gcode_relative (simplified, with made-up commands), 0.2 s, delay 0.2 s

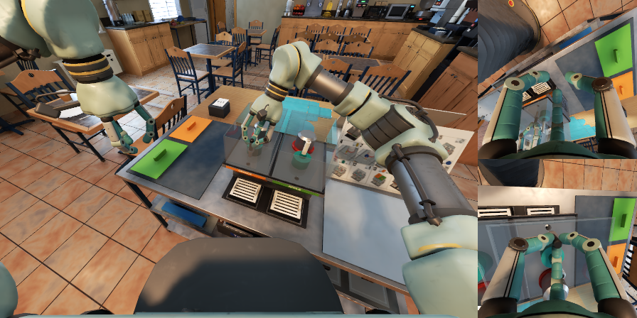R 512 -42 281, -17 36 -92, 80 60 9, 9, tips 0 -14 146, 10 5 146, -11 5 146. L 408 254 364, 1 0 -100, 37 93 0, 30, tips 0 23 147, 20 -11 147, -20 -12 147. Base. Camera 107 1 616, 69 0 -72, 0 -100 0

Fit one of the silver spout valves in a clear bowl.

T1 G91 G1 X-1.2 Y0.4 Z-5.8 A0.0 B0.0 C0.0 S0.0
T2 G91 G1 X0.0 Y0.0 Z0.0 A0.0 B0.0 C0.0 S29.8
